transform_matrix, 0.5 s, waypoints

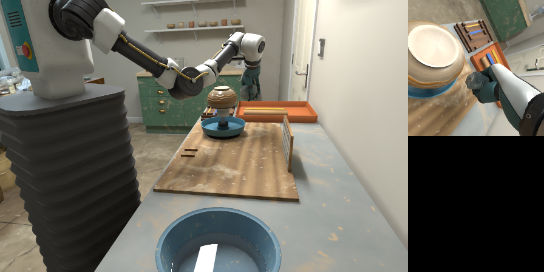R 561 -392 162, -3 -26 -97, 68 71 -21, 0, tips 15 47 120, 21 59 125, 4 56 124, -12 53 121, -27 55 109. Base. Camera -405 -890 412, 73 58 -36, 60 -80 -5
matrix: -0.735 0.677 -0.026 0.561 0.660 0.706 -0.258 -0.392 -0.157 -0.207 -0.966 0.162; gripper: 0.000; thumb: 0.015 0.047 0.120; index: 0.021 0.059 0.125; middle: 0.004 0.056 0.124; ring: -0.012 0.053 0.121; little: -0.027 0.055 0.109
base: 0.000 0.000 0.000

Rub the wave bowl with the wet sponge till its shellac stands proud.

matrix: -0.751 0.660 -0.012 0.563 0.639 0.722 -0.266 -0.383 -0.167 -0.207 -0.964 0.165; thumb: 0.018 0.066 0.111; index: 0.020 0.041 0.118; middle: 0.004 0.051 0.121; ring: -0.012 0.052 0.121
